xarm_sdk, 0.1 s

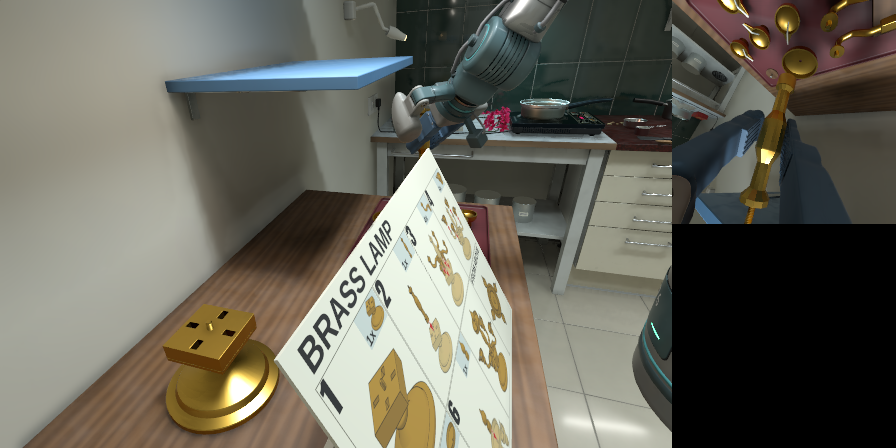R 601 -50 219, 64 -39 -66, 50 86 -2, 26. Base. Camera 314 626 412, 53 -72 -45, -82 -57 -5
arm.set_servo_cartesian([600.6, -49.5, 219.3, -178.4, 48.8, 150.9])
arm.set_gripper_position(244)
base.move(0.0, 0.0, 0.0)

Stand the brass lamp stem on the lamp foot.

arm.set_servo_cartesian([582.3, -3.0, 247.5, -182.2, 48.9, 151.0])
arm.set_gripper_position(3)
